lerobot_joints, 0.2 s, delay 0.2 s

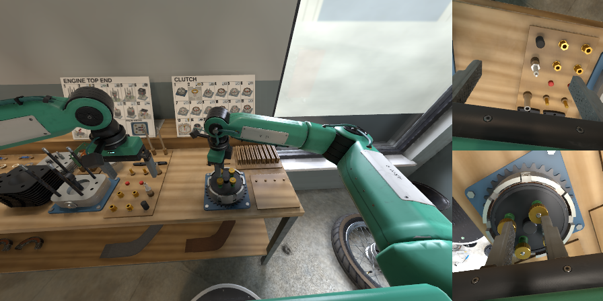R joints 85 20 -82 102 -94 98 9, 530 -8 113, 1 -1 -100, 96 -29 1, 34. L joints 113 58 -99 125 105 -92 65, 452 250 201, 1 0 -100, 2 100 0, 110. Torso joints 555. Base. Camera 140 -4 547, 76 -5 -65, -7 -100 0
{"right_j1.pos": 85.0, "right_j2.pos": 19.9, "right_j3.pos": -81.5, "right_j4.pos": 102.2, "right_j5.pos": -93.9, "right_j6.pos": 97.8, "right_j7.pos": 8.7, "right_grip.pos": 30, "left_j1.pos": 113.0, "left_j2.pos": 58.4, "left_j3.pos": -98.7, "left_j4.pos": 125.3, "left_j5.pos": 105.4, "left_j6.pos": -91.7, "left_j7.pos": 65.4, "left_grip.pos": 100, "t1.pos": 554.9, "forward.pos": 0.0, "left.pos": 0.0, "turn_left.pos": 0.0}

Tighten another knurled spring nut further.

{"right_j1.pos": 85.2, "right_j2.pos": 20.7, "right_j3.pos": -82.5, "right_j4.pos": 106.8, "right_j5.pos": -93.1, "right_j6.pos": 97.1, "right_j7.pos": -39.1, "right_grip.pos": 30, "left_j1.pos": 113.0, "left_j2.pos": 58.4, "left_j3.pos": -98.7, "left_j4.pos": 125.3, "left_j5.pos": 105.4, "left_j6.pos": -91.7, "left_j7.pos": 65.4, "left_grip.pos": 100, "t1.pos": 554.9, "forward.pos": 0.0, "left.pos": 0.0, "turn_left.pos": 0.0}
